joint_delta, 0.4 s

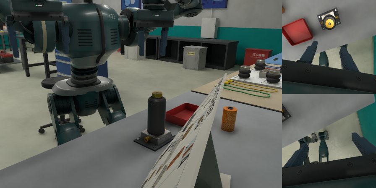R joints -23 129 38 110 -54 85 -141, 388 -284 299, 0 0 -100, 0 -100 0, 110. L joints 108 15 -87 84 -73 100 -129, 455 20 283, 0 0 -100, -34 -94 0, 57. Torso joints 342. Base. Camera 1022 -421 381, -78 55 -31, 57 82 1

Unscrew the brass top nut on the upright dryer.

L433480478461435456304499 B500500500
